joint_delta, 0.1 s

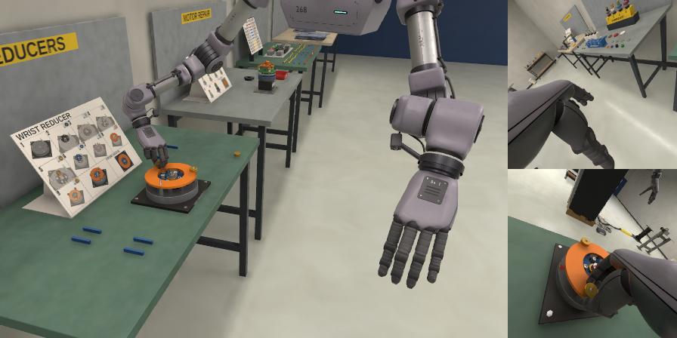R joints 2 37 68 75 -81 -103, 339 -458 94, 0 -1 -100, 15 99 -1, 21, tips 14 29 124, 22 65 125, 5 65 125, -11 40 64, -27 38 58. L joints 22 23 86 24 -72 -2, 593 425 300, 0 0 -100, -100 0 0, 96, tips 15 12 123, 26 -105 124, 5 -106 125, -16 -106 122, -40 -102 103. Torso joints 732. Base. Camera 1125 490 692, -73 -50 -46, -57 82 3

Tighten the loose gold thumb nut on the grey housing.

R382537612551717749484t501507498i500495499m500497499r500500497l500500498 L500499500499500500500 B500500500
